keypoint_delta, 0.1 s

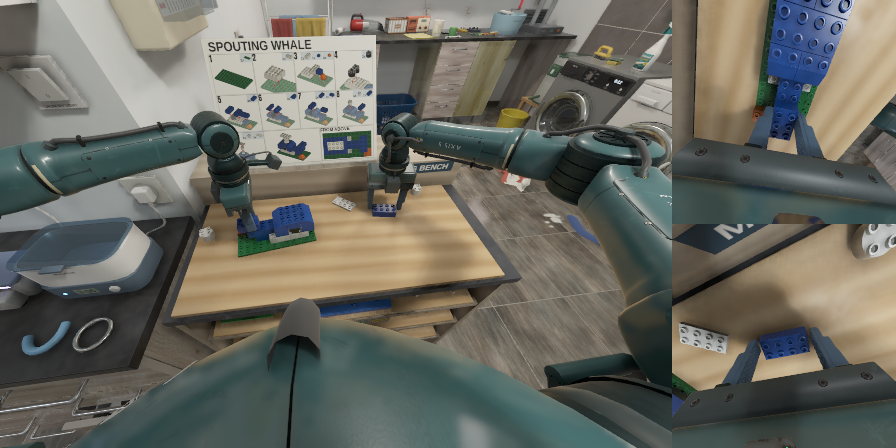R 135 429 458, 0 100 0, 100 0 -4, 70. L -200 386 358, 0 100 0, 27 0 -96, 30. Base. Head -7 48. Camera 466, 0 74 67, 100 0 0

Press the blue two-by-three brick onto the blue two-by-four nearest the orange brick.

R500505500500499500500499500 L499511498490500529506501471 B500500500 E500500
